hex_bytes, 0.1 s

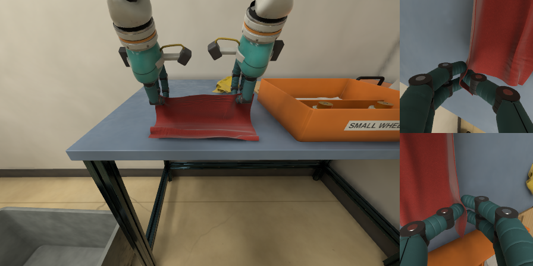R 99 117 365, 1 86 51, 0 -51 86, 0, tips 0 -12 144, 12 1 146, -12 2 147. L -99 126 363, -1 86 51, 1 51 -86, 0, tips 0 2 146, 12 -8 148, -12 -7 146. Base. Head 0 32. Camera 200, 0 53 85, 100 0 0

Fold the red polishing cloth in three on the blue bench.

7FB7BB8067B6801803FFF800800800800800800800800800800835805846808802FFF800800800800800800800800800800800800800800
